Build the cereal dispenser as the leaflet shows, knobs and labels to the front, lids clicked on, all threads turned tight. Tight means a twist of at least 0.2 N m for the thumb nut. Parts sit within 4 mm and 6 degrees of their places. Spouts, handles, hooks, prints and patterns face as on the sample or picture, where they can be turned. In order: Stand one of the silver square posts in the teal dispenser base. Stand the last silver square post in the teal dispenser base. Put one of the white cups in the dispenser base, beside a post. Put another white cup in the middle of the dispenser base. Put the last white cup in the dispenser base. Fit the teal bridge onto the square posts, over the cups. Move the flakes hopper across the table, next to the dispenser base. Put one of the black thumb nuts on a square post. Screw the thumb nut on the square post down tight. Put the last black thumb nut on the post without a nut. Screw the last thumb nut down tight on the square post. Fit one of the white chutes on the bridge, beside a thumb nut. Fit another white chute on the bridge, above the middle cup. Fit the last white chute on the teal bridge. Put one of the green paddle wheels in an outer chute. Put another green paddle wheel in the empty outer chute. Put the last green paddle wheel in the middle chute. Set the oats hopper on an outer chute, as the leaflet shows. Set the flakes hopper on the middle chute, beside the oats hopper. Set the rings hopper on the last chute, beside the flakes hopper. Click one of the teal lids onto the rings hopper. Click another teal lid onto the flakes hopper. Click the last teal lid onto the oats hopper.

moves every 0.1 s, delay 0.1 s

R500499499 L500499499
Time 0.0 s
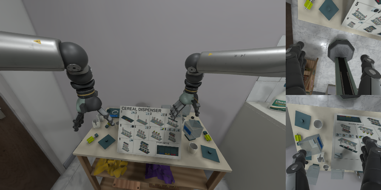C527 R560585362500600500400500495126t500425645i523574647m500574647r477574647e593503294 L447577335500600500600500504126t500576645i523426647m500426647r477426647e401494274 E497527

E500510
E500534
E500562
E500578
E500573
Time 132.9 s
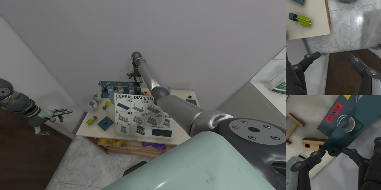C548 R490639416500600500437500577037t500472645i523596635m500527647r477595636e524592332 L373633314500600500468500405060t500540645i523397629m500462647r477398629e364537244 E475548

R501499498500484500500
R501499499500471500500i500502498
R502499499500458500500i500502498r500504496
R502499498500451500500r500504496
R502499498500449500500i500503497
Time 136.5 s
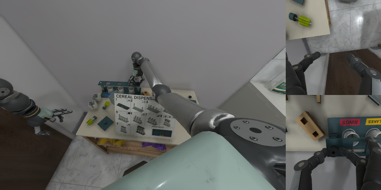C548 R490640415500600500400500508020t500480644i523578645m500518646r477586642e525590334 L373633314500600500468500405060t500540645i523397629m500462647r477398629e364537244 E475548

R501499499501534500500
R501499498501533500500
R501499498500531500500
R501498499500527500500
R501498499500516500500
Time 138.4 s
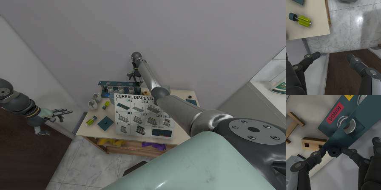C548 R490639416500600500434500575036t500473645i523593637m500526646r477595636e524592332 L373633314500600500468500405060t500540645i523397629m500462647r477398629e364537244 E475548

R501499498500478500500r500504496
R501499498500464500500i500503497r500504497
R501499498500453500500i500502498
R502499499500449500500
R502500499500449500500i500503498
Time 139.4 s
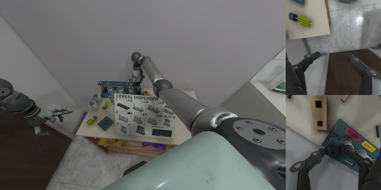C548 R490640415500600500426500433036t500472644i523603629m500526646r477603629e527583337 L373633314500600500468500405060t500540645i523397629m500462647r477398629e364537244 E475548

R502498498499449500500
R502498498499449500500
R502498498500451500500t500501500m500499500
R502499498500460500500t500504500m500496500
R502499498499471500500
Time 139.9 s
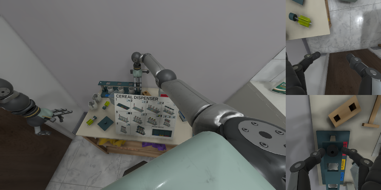C548 R491639416500600500510500400036t500472644i523603629m500526646r477603629e529572342 L373633314500600500468500405060t500540645i523397629m500462647r477398629e364537244 E475548

R501499498500484501500t500504500m500496500
Rt500504500m500496500
R501499498500500500500t500504500m500496500
Rt500504500m500496500
Rt500499500m500499500
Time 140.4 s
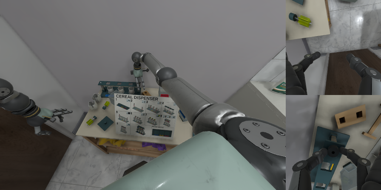C548 R491639416500600500529500404025t500478645i523603629m500521647r477603629e529569342 L373633314500600500468500405060t500540645i523397629m500462647r477398629e364537244 E475548

Rt500505499i500498502m500491497r500498502
R502499497t500510497i500494505m500484494r500494505
Rt500514495m500479491
Rt500514495i500494505r500494505
R501499497500506500500t500515495i500494505m500479492r500494505e499506498
R501499497500517500500i500494505r500494505
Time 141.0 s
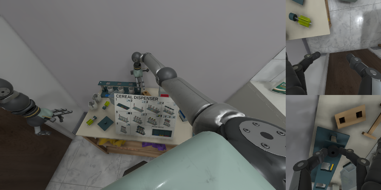C548 R491640416500600500529500404022t500479644i523597634m500518646r477597634e529569342 L373633314500600500468500405060t500540645i523397629m500462647r477398629e364537244 E475548

R501499497500526500500i500493505m500478491r500493505
R501499497501530500500t500515494m500477490
R501499497501533500500
R501499497500534501500t500516494i500497502m500476490r500498501
R501499497500533501500i500497502r500498501
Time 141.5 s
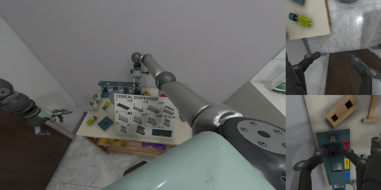C548 R491640416500600500482500402021t500479644i523589640m500518646r477589640e529575341 L373633314500600500468500405060t500540645i523397629m500462647r477398629e364537244 E475548

R501498497500534500500m500475489r500497501
R500499497500534500500t500517494i500499500r500497502
R500499497500534500500t500517493m500474488r500496502
R501498498501534500500t500518493i500499500r500495502
R501499498501533500500i500497502r500498501
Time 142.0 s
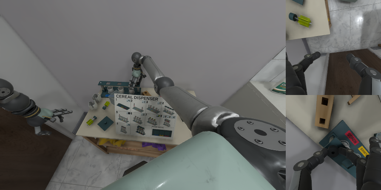C548 R490640415500600500427499432021t500479644i523586642m500518646r477585642e528581338 L373633314500600500468500405060t500540645i523397629m500462647r477398629e364537244 E475548

R501499498500533500500t500515494i500495503m500477490r500497501
R501498498500534500500t500513495i500496502m500480492r500496502
R501499498500534500500t500515494i500499500m500477490r500496502
R501499498500533500500t500517494i500499500m500475489r500497501
R501498498501533500500t500518493i500498501m500473488
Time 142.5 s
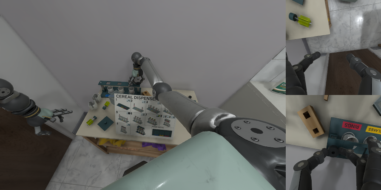C548 R490640415500600500401500488021t500480644i523581644m500518646r477579645e526587335 L373633314500600500468500405060t500540645i523397629m500462647r477398629e364537244 E475548

R501498498501533500500i500497501
R501498498500529500500
R501499498500520500500
R501499498500500500500
hold
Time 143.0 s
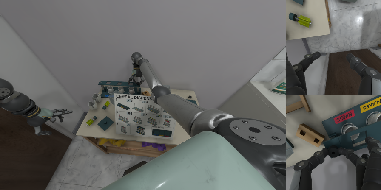C548 R490640415499600500408500540020t500480644i523578645m500518646r477577645e525591333 L373633313500600500468500405060t500540645i523397629m500462647r477398629e364537244 E475548

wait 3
Rt500517493i500499500m500474488
Rt500508497m500487495
Rt500499500i500501500m500499500
Ri500501500m500501500
Rt500499500
Rm500500499
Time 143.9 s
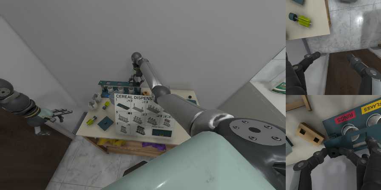C548 R490640415499600500406500534023t500479644i523579645m500520646r477577645e525591333 L373633314500600500468500405060t500540645i523397629m500462647r477398629e364537244 E475548

Rt500499500m500501500
Rt500494500i500503499m500505500r500503499
Rt500492500i500513493m500507500r500513493
Rt500494500i500515491r500514492
Ri500517489m500503500r500514492
Ri500512491r500512492
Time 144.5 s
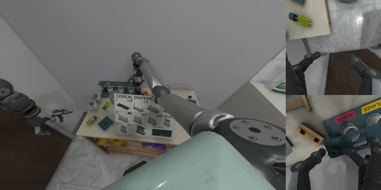C548 R490640415500600500406500534036t500472645i523588640m500526646r477587640e525591333 L373633314500600500468500405060t500540645i523397629m500462647r477398629e364537244 E475548

Ri500508493r500510493
R502494499i500504497r500508494
R501488499i500502498
R493482500503500502500i500504496
R481478501508500504500r500502498
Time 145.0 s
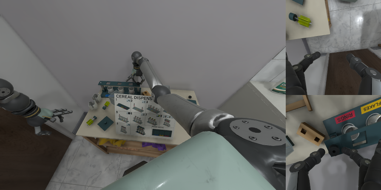C548 R490638415500600500406500534038t500471645i523600632m500527646r477601631e525590333 L373633314500600500468500405060t500540645i523397629m500462647r477398629e364537244 E475548

R470478502512500506500
R462481503514500508500
R461483504514500509500
R461485504514500508500
R469487504512500507500
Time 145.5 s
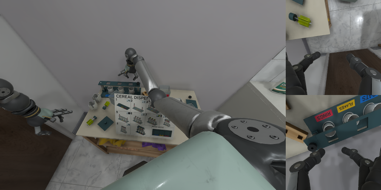C548 R473627418488597521407482533038t500471645i523602629m500527646r477601631e520594329 L373633314500600500468500405060t500540645i523397629m500462647r477398629e364537244 E475548

R478490503509500505500
R489495501505500503500
R497498500
hold
hold
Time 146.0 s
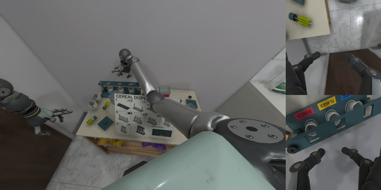C548 R462623420481592534409471530038t500471645i523602629m500527646r477601631e518595327 L373633314500600500468500405060t500540645i523397629m500462647r477398629e364537244 E475548

hold
hold
hold
R501500499
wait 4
Re504492507
Re506487511
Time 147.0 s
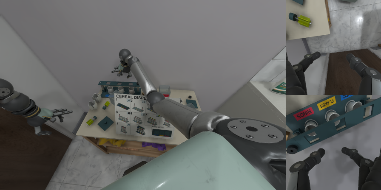C548 R462623420481592534409471530038t500471645i523602629m500527646r477601631e518595327 L373633314500600500468500405060t500540645i523397629m500462647r477398629e364537244 E475548

R502499500e506485512
Re507484512
Re507482513
Re508479514
R502498499500500500500e508478514
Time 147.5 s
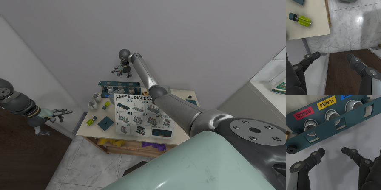C548 R462624421481592534409471530038t500471645i523602629m500527646r477601631e521589333 L373633314500600500468500405060t500540645i523397629m500462647r477398629e364537244 E475548

Re508477513
R502499499500500501500e507477512
Re507477511
Re505476510
Re503475509
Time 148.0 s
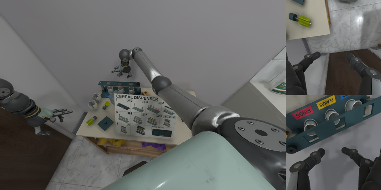C548 R462624420481592534409470529038t500471645i523602629m500527646r477601631e526579339 L373633314500600500468500405060t500540645i523397629m500462647r477398629e364537244 E475548

Re501477507
Re500479505
Re499479504
R501499499e499479504
Re496481502
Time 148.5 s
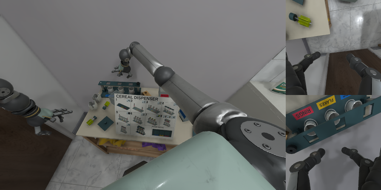C548 R462623421481592534409470530038t500471645i523602629m500527646r477601631e528568342 L373633314500600500468500405060t500540645i523397629m500462647r477398629e364537244 E475548

Re497482502
R502499498e496482501
Re497484501
Re495484500
R501499498e496485500
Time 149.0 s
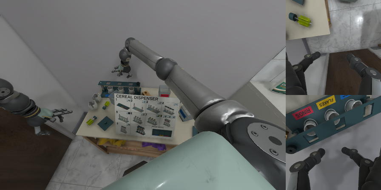C548 R462623421481592534409470530038t500471645i523602629m500527646r477601631e529559344 L373633314500600500468500405060t500540645i523397629m500462647r477398629e364537244 E475548

Re494487499
hold
R502500498
hold
hold
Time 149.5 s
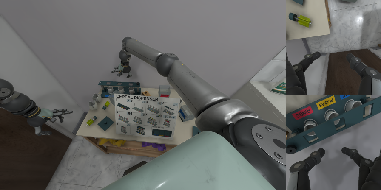C548 R462624421481592534409470530038t500471645i523602629m500527646r477601631e529554344 L373633314500600500468500405060t500540645i523397629m500462647r477398629e364537244 E475548

hold
R509500496t500497500m500503500
R518501495499499499500
R533502493498498498500e528501506
R545503491497498498500e540501507
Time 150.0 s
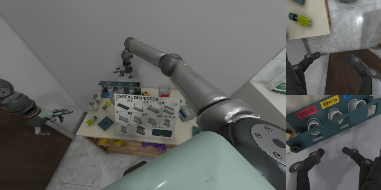C548 R467624420482593533409472529042t500469645i523602629m500529646r477601631e533555345 L373633314500600500468500405060t500540645i523397629m500462647r477398629e364537244 E475548

R553505490496498498500
R555505490496498498500
R555504490497498497500e543497500
R555505489496498497500e541496497
R553504490496498498500e539493495
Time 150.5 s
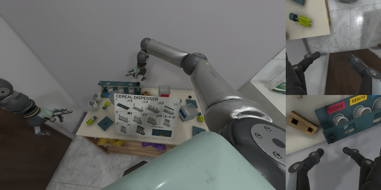C548 R495627414485595527406478527043t500468645i523602629m500530646r477601631e559555347 L373633314500600500468500405060t500540645i523397629m500462647r477398629e364537244 E475548

R554506490496498497500e536494493
R555505490496498497500e535494492
R555505490496498498500e534493491
R554505489496498498500e532495489 Le501501503
R554503490497498497500e530495489
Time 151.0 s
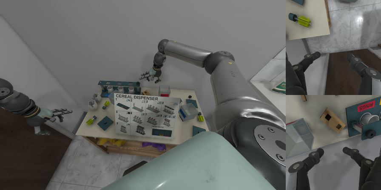C548 R525630409488597520405483525043t500468645i523602629m500530646r477601631e581552342 L373633314500600500468500405060t500540645i523397629m500462647r477398629e364537244 E475548

R554506489496497497500
R553504490496497497500
R554505490496498497500e524497487 Le501500503
R554505490497498498500e522491487 Le501500502
R553504490497498498500e520491487
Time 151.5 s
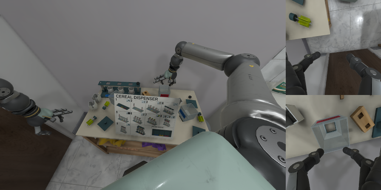C548 R554633403492599513403489521043t500468645i523602629m500530646r477601631e598550334 L373633314500600500468500405060t500540645i523397629m500462647r477398629e363537244 E475548

R553504490496498497500e516495489
R553505490496498497500
R553505490496498498500
R554504490497498498500
R554505489497498497500
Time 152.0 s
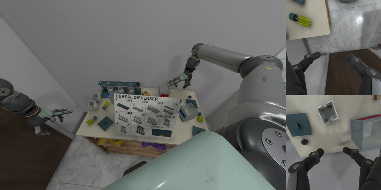C548 R583636398495600506402494518043t500468645i523602629m500530646r477601631e608548326 L373633314500600500468500405060t500540645i523397629m500462647r477398629e363537244 E475548

R550509490496498497500
R544513491496498497500
R528515494497498498500
R513514496
R504508498500499499500
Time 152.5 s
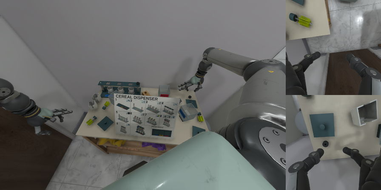C548 R605643394499600500401499514043t500468645i523602629m500530646r477601631e611551323 L373633314500600500468500405060t500540645i523397629m500462647r477398629e363537244 E475548

hold
hold
hold
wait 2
R498498499
R497498499
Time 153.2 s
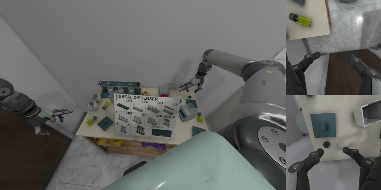C548 R605644394499600500401499514043t500468645i523602629m500530646r477601631e611551323 L373633314500600500468500405060t500540645i523397629m500462647r477398629e363537244 E475548

hold
hold
hold
R494496499
R487493500
R476487502e490492509
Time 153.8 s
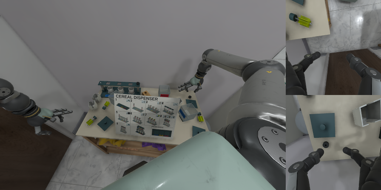C548 R604644394499600500401499514043t500468645i523602629m500530646r477601631e611551324 L373633314500600500468500405060t500540645i523397629m500462647r477398629e363537244 E475548

R466483504e486487512 Le501502503
R459480505500500500500e483483513
R458478506e481487514
R456475507e478482515
R456478505e475484516
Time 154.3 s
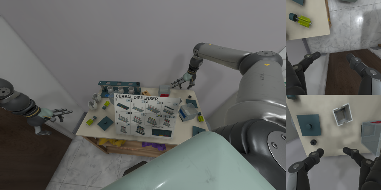C548 R586635397500600500401500514044t500468645i523602629m500530646r477601631e605545328 L373633314500600500468500405060t500540645i523397629m500462647r477398629e363537244 E475548

R456478505e474485515
R457479505e471483515
R457477506e468483515
R457477506e466483514
R459479505e467485512
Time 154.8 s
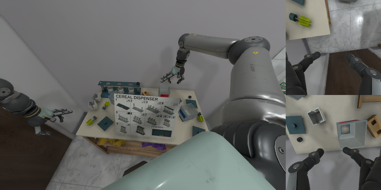C548 R562623401500600500401500514044t500468645i523602629m500530646r477601631e592536336 L373633314500600500468500405060t500540645i523397629m500462647r477398629e363537244 E475548

R463481504500500500500e468489511
R474487503e475492507
R484492501e482494505
R494496500
R499498499
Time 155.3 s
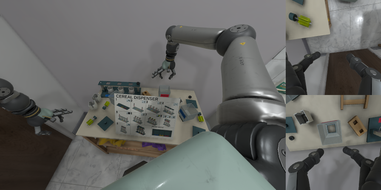C548 R546615404500600499401500514044t500468645i523602629m500530646r477601631e580529340 L373633314500600500468500405060t500540645i523397629m500462647r477398629e364537244 E475548

hold
hold
hold
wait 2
R501500499
hold
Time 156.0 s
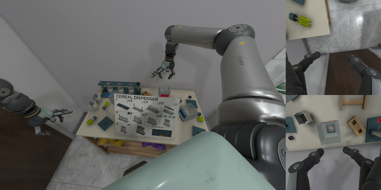C548 R545615404500600499401500514044t500468645i523602629m500530646r477601631e579529340 L373633314500600500468500405060t500540645i523397629m500462647r477398629e363537244 E475548

R501499498
hold
hold
R500502499 L500501499
R500508499e495509502 L500508499e501508503
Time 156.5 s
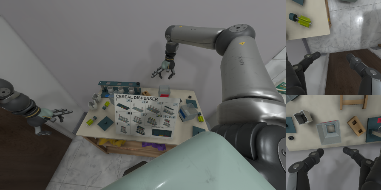C548 R546615404500600499401500514044t500468645i523602629m500530646r477601631e579529340 L373633314500600500468500405060t500540645i523397629m500462647r477398629e363537244 E475548

R500516499e496517501 L500517499e501517503
R501522499e496522501 L500522499e501522503
R500522499e496523501 L501522499e501523503
R500518498e497522501 L501519499e501521502
R500511498e497516501 L500512499e501516502
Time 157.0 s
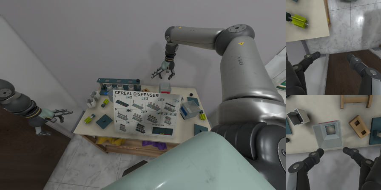C548 R546616404500600499401500514044t500468645i523602629m500530646r477601631e579528340 L373634314500600500468500405060t500540645i523397629m500462647r477398629e364536244 E475548

L500503499
hold
hold
hold
hold
R507502499
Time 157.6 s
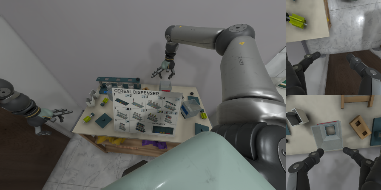C548 R546615404500600499401500514044t500468645i523602629m500530646r477601631e579529340 L373633314500600500468500405060t500540645i523397629m500462647r477398629e363537244 E475548

R515503498
R528506497
R539509497
R547512497
R549512498
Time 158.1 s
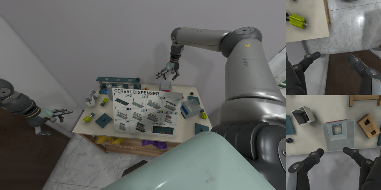C548 R557618404500600499401500514044t500468645i523602629m500530646r477601631e586531338 L373633314500600500468500405060t500540645i523397629m500462647r477398629e364537244 E475548

R550512498
R549512497
R549513497
R549514497e511506494
R548516497e508507496
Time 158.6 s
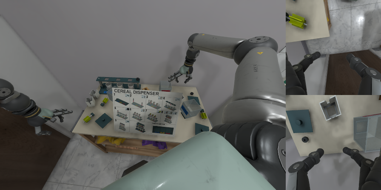C548 R583626403499600499401500514044t500468645i523602629m500530646r477601631e598536332 L373633314500600500468500405060t500540645i523397629m500462647r477398629e363537244 E475548

R546518498e507516498
R544524498e505521500
R540528497e499523503
R532532498e496524506
R522534498e492526505
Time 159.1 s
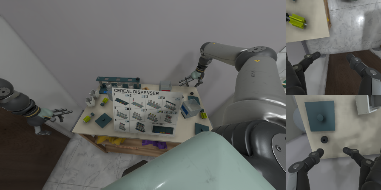C548 R608638402499600499401499514044t500468645i523602629m500530646r477601631e602544331 L373633314500600500468500405060t500540645i523397629m500462647r477398629e363537244 E475548

R512528498
R504518499
R500507499
hold
hold
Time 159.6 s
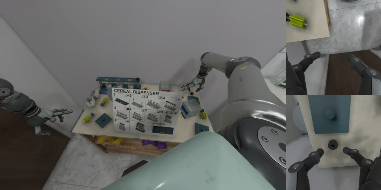C548 R614651402500600499401500514044t500468645i523602629m500530646r477601631e599553333 L373633314500600500468500405060t500540645i523397629m500462647r477398629e363537244 E475548

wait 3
R499498498
hold
R499498498
R499498498
hold
hold
R499498498500497500500
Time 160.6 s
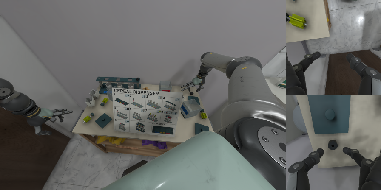C548 R614651402500600500401500514044t500468645i523602629m500530646r477601631e600553332 L373633314500600500468500405060t500540645i523397629m500462647r477398629e363537244 E475548

R499498498500493500500
R500499498500487500500
R500499499500483500500
R499498499501485500500
R499498499501490500500
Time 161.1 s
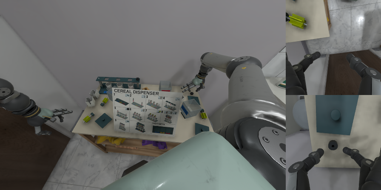C548 R614651401500600499400500496044t500468645i523602629m500530646r477601631e600552333 L373633314500600500468500405060t500540645i523397629m500462647r477398629e363537244 E475548

R500498498500495500500
hold
hold
hold
R499502498
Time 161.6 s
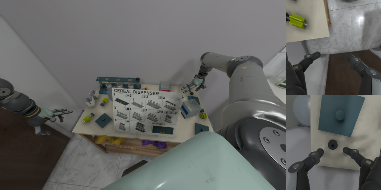C548 R614651401500600500401500487044t500468645i523602629m500530646r477601631e600552332 L373633314500600500468500405060t500540645i523397629m500462647r477398629e363537244 E475548

R499507498t500501500m500499500r500502498
R500512498t500504500m500496500
R500515499
R500514499t500504500m500496500
R499509499t500504500m500496500
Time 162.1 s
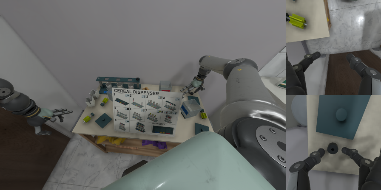C548 R614657401500600499401500487038t500471645i523602629m500527646r477600631e599555333 L373633314500600500468500405060t500540645i523397629m500462647r477398629e363537244 E475548

R499503498t500504500m500496500
R500500498t500504500m500496500
Rt500504500m500496500
Rt500504500m500496500
Rt500504500m500496500
